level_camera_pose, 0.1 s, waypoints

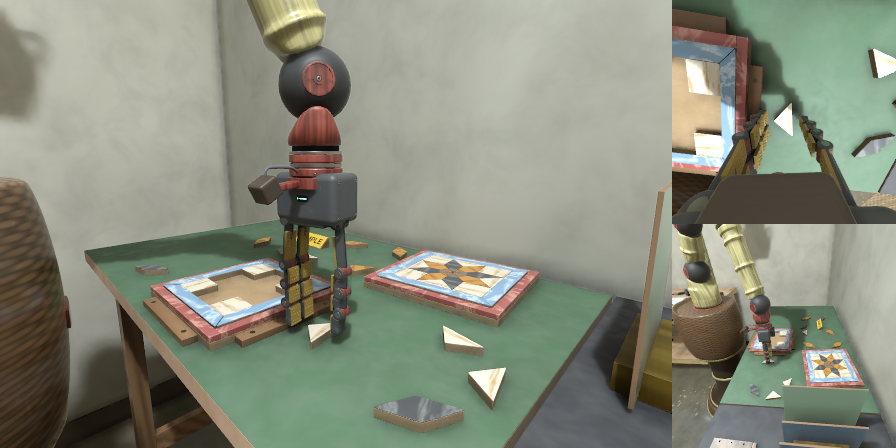R -24 203 424, 0 100 0, 81 0 -59, 51. Camera 1059, 0 20 98, 100 0 0
R494551356500600500581500441051

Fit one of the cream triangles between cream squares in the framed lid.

R494551356500600500581500441041
